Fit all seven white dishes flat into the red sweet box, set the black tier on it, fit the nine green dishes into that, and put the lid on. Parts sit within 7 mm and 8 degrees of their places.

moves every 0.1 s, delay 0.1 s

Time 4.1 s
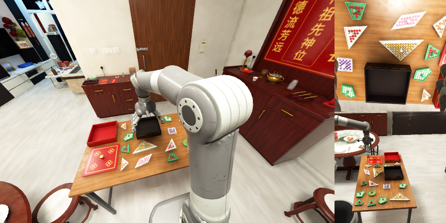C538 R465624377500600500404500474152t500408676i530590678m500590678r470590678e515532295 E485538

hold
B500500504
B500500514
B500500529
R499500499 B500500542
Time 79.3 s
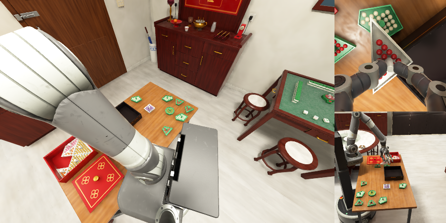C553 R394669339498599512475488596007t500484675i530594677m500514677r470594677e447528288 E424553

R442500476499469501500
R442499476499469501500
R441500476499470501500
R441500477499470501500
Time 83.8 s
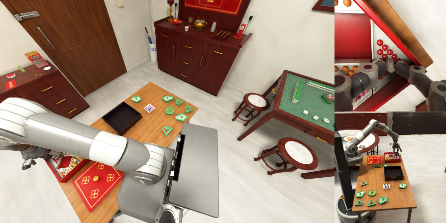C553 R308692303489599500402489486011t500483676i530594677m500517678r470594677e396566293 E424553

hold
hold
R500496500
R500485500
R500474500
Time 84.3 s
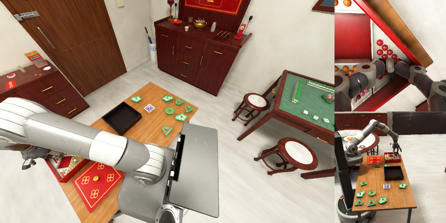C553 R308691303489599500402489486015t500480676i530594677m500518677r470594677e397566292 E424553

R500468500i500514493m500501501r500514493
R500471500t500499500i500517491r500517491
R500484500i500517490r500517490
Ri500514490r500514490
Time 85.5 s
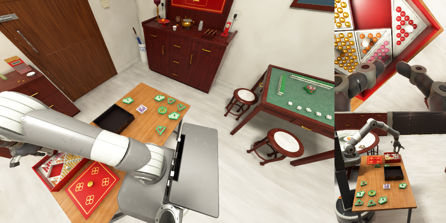C553 R309678303489599500401490486017t500479676i530624657m500519678r470624657e403560293 E424553

B476500467
B489500485
R499501497
hold
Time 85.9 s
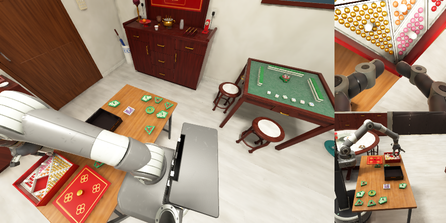C553 R308678303489599499402489486017t500479676i530625657m500519678r470625657e400560292 E424553

R500500501500500500500
hold
hold
hold
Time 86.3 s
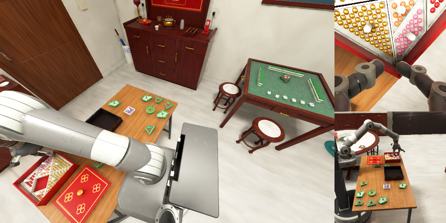C553 R308678303489599499402489486017t500479676i530625657m500519678r470625657e401560292 E424553

hold
R508494508t500498500m500502500
R517489517
R528489528
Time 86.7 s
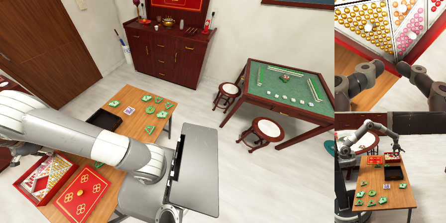C553 R309678303489599499402489486017t500479676i530625657m500519678r470625657e402559292 E424553

R537493536
R542496541500501499500
R545498544
R545499544500501499500
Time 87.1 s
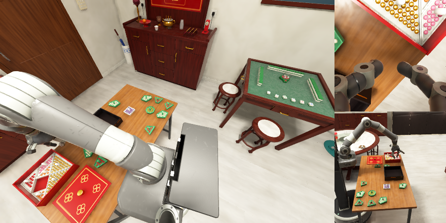C553 R325674319489599500402489487020t500477676i530625657m500521678r470625657e412550299 E424553

R545500544
R546500545500501499500
R546500545499502499500
R545500546
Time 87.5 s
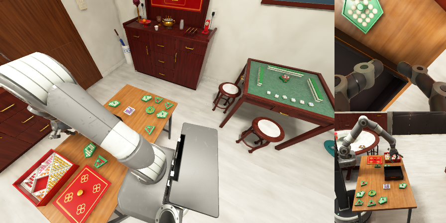C553 R345673339489599500401489488020t500477676i530625657m500521678r470625657e423544307 E424553

R545500545500501499500
R546500545
R546500545500501499500
R546500546500502499500
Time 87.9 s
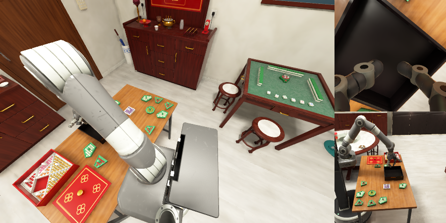C553 R365673359489599499401489489020t500477676i530625657m500521678r470625657e433541314 E424553

R545500545
R546500544
R546501545500501499500
R544502544
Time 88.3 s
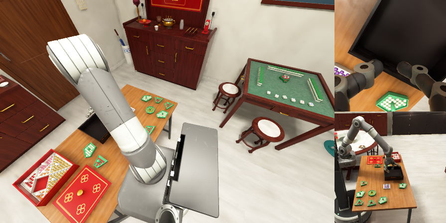C553 R385673379490599499401490491020t500477676i530625657m500521678r470625657e442540322 E424553

R542503542500501500500
R538506537
R531508531501501499500
R522512521
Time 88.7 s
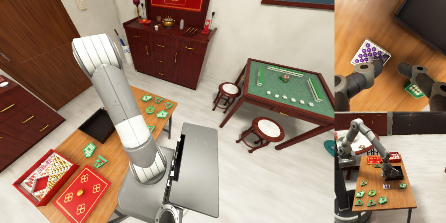C553 R404675397490599499401490492020t500477676i530625657m500521678r470625657e448543331 E424553

R513513513
R507508506500500500500
R502503502
hold
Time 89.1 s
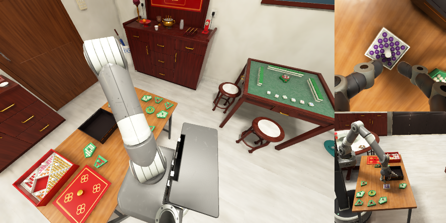C553 R411680403491600499401491493020t500477676i530625657m500521678r470625657e450546336 E424553

hold
hold
hold
R499509500
R499519500
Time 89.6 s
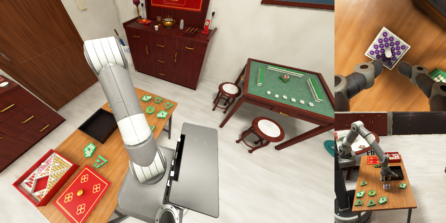C553 R411680404491600499401491493020t500477676i530625657m500521678r470625657e449547336 E424553

R499524500
R500524500
R500520500
R500515500
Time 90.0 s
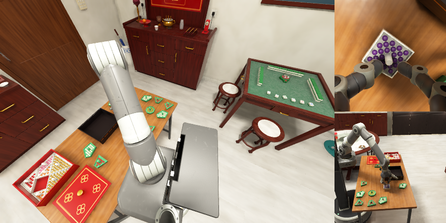C553 R410689404491600499401491493020t500477676i530625657m500521678r470625657e447551341 E424553

R500507500
hold
hold
R500500500
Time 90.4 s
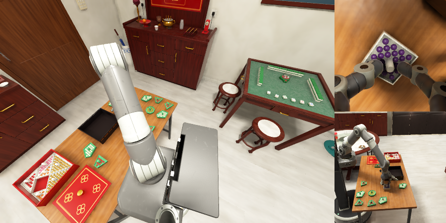C553 R410693404491600499401491493020t500477676i530625657m500521678r470625657e447553343 E424553

Rt500504500m500496500
Rm500495500
Rt500505500m500495500
Rt500505500m500495500
Rt500504500m500495500
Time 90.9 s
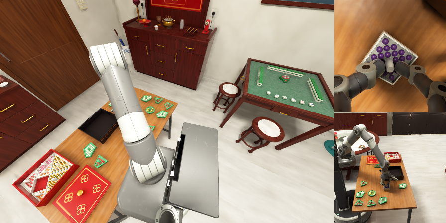C553 R410693404491600499401491493013t500480676i530625657m500517678r470625657e447553343 E424553

Rt500499500m500499500
Rt500504498i500498502m500493497r500498502
Rt500508496i500493506m500486493r500493506
R500498500t500512495m500482492
R500487499i500492506r500492506
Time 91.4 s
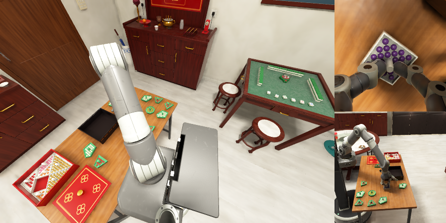C553 R410693404491600499401491493008t500482675i530621660m500514677r470621660e447553343 E424553

R499474497i500492506r500492506
R493462490500497500500i500492506r500492506
R485457480500495500500i500492505r500492505
R475463467500493500500i500492505r500492505
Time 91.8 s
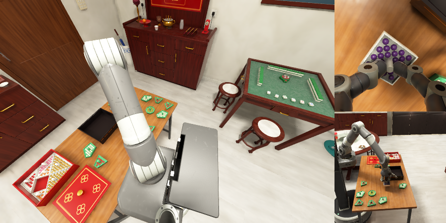C553 R408681401490600499401490490007t500483675i530612667m500513677r470612667e448547337 E424553

R468473457500491500500i500492505r500492505
R463484452500490499500i500492505r500492505
R461492450499491499500i500492504r500492504
R462497449499491500500
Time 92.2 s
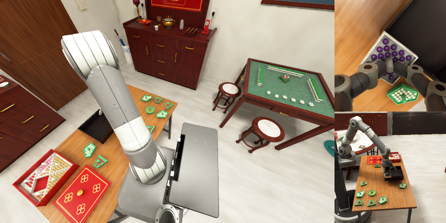C553 R394670382491600499403491477007t500483675i530602673m500513677r470602673e448539324 E424553

R462499450499491500500i500496502r500496502
R462500450500491500500i500496502r500496502
R461500449500490500500
R462500449499490500500
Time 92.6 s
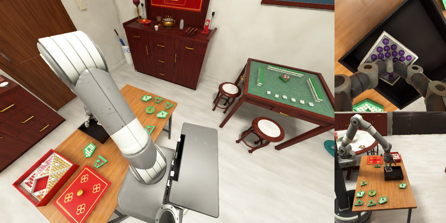C553 R379670362491600497407491465007t500483675i530597676m500513677r470597676e443537315 E424553

R462500449499491500500
R461500449500491500500
R461500449500490501500
R462499449499491501500
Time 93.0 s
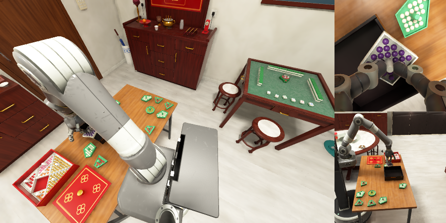C553 R360670337492600496414491450007t500483675i530595677m500513677r470595677e436538309 E424553

R463500450499491500500
R462500450500490500500
R461500450500491501500
R462500449500491501500
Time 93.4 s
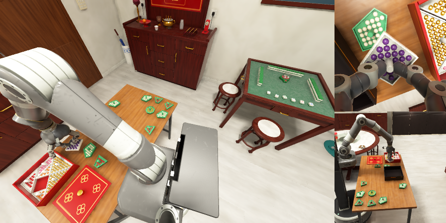C553 R343670315493600495422491439007t500483675i530595677m500513677r470595677e427541304 E424553

R462500449500490501500
R462499449499491500500
R462500450499491500500
R463502451500491501500
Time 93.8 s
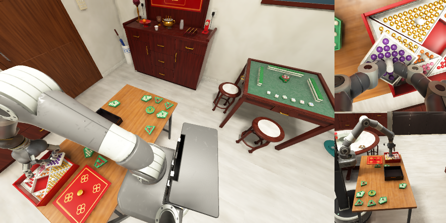C553 R326670292494600493431491428007t500483675i530595677m500513677r470595677e415547298 E424553

R464503452500491501500
R469505458500493501500
R474508467500496501500
R482511477500498501500
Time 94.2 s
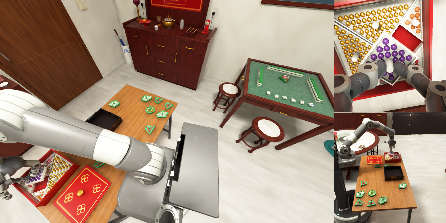C553 R312672272495600493440491421007t500483675i530595677m500513677r470595677e403557290 E424553

R489513485
R495508494
hold
hold
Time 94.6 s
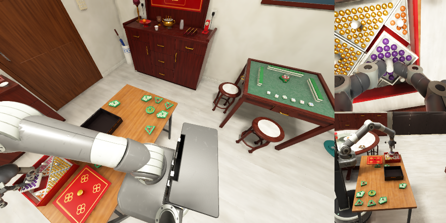C553 R307676267495600493441491420007t500483675i530595677m500513677r470595677e398563286 E424553

R501500500
R500501500
R500504500500499499500
R500508499500498499500
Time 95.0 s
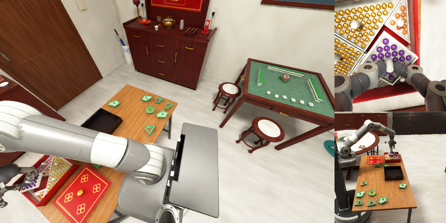C553 R307677267494600493441491420007t500483675i530595677m500513677r470595677e398563287 E424553

R499511499
R500512500
R500512500
R500512499
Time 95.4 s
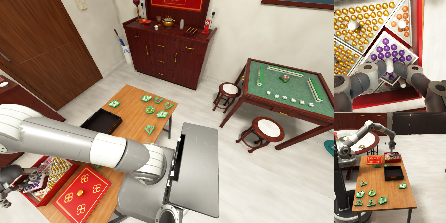C553 R307682267496600493442491419007t500483675i530595677m500513677r470595677e396566287 E424553

R499511499
R500511500
R500510500
R500510500
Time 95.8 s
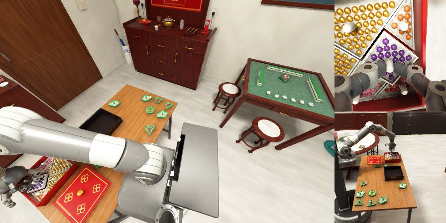C553 R307686266495600493442491419007t500483675i530595677m500513677r470595677e394568286 E424553

R500509500
R501508500
R501506500
R500505500
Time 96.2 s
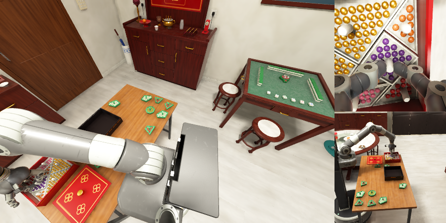C553 R307691266495600493442491419007t500483675i530595677m500513677r470595677e393570286 E424553

R500504500
hold
R500501500
hold
hold
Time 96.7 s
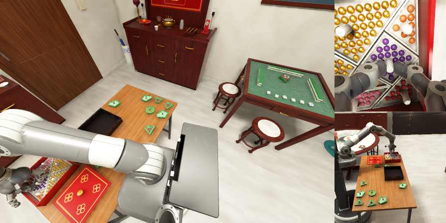C553 R307692266495600493442491419007t500483675i530595677m500514678r470595677e393571286 E424553

R500500500
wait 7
Rt500508497m500489496
Rt500502499m500497499
Rt500499500m500501500
R500500500t500498500m500502500
Rt500497500m500503500
Rt500496500m500503500
hold
Rt500498500i500511494m500503500r500511494
R500497500i500517491m500503500r500517491
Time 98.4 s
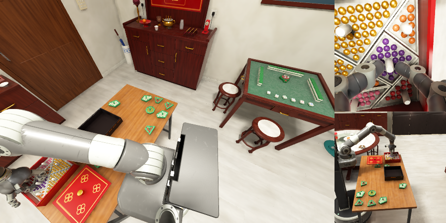C553 R307692266495600493442491419016t500478675i530595677m500518678r470595677e393571286 E424553

R500488500i500519489r500517490
R501477500i500516489r500516489
R501470500i500512491r500513490
R500470500t500499500i500510492r500511491
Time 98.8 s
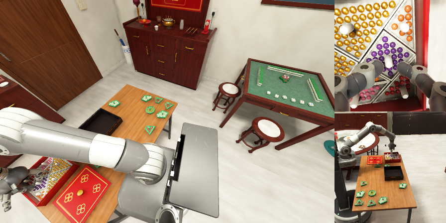C553 R307687266495600493442491419019t500478675i530614666m500520678r470613666e394568286 E424553

R500482500
R500495500501500499500i500503497r500504497
hold
hold
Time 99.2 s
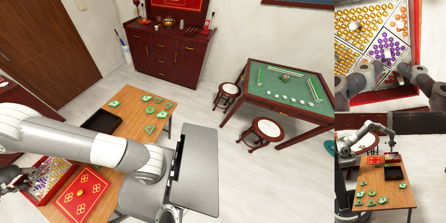C553 R307679266495600493442492419020t500477675i530624658m500521678r470624657e397565286 E424553

Rt500482501i500499500m500510500r500494505
Rt500475504i500492506m500515503r500487511
Rt500475503i500492507m500516503r500486511
Rt500475501i500496503m500516503r500487510
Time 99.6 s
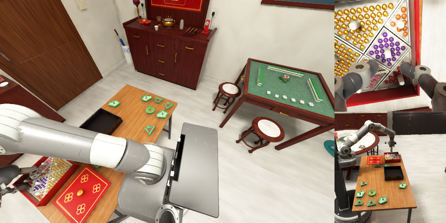C553 R307679266496600494442492419039t500465677i530616664m500528679r470620661e397565286 E424553

Rt500475499i500499500m500517502r500495503
Rt500479499i500496503m500517501r500502499
Rt500484499i500493504m500517500r500500499
Rt500488499i500493504m500517499r500495503
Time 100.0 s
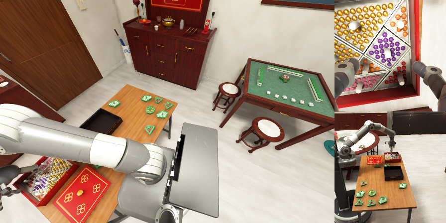C553 R307679266496600494442492419088t500437678i530611668m500548682r470609669e397565286 E424553

Rt500490499i500501499m500517498
Rt500491499i500506496m500517497r500493504
Rt500492500i500506496m500516497
Rt500493500i500506496m500512498
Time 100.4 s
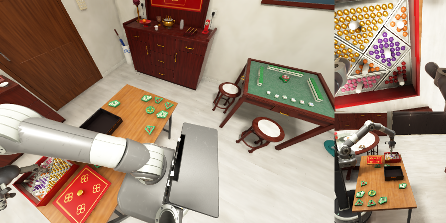C553 R307679266496600494442492419121t500425677i530603673m500569680r470604672e397565286 E424553

R500497500t500493499i500506496m500509498r500497501
R500487501m500505499r500497501
R502475504i500506496r500497501
R509467514500499500500i500506496r500496501
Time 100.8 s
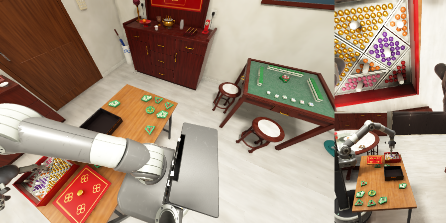C553 R307677266496600494442492419141t500417677i530606672m500581678r470599674e397564286 E424553

R516466526r500496501
R523473539501498499500i500503498r500495501
R527482549501497499500r500495501
R530490553501498498500r500494502
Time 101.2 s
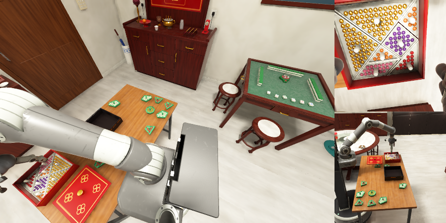C553 R313663277495600494444493418143t500415676i530611668m500582678r470594676e406554290 E424553

R531495554501498498500r500494502
R531499553501498499500r500494501
R531500553502498499500
R531500554502498498500r500496500
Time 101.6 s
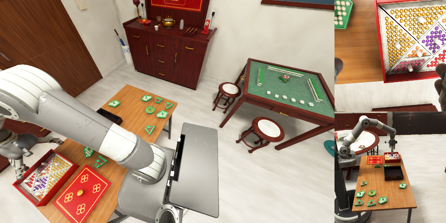C553 R327660300497600495447494415144t500415676i530611668m500582678r470586678e417546299 E424553

R531500553501498498500
R530500554501498499500
R531500554502497499500
R531500553
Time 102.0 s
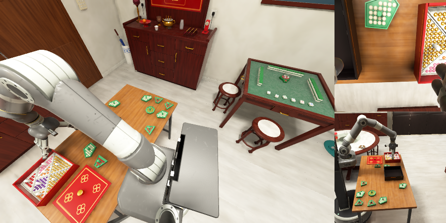C553 R340660324498600497450496414144t500415676i530611668m500582678r470582678e426542307 E424553

R530501553501498499500
R530502552501498499500
R528503549502498499500
R525506542
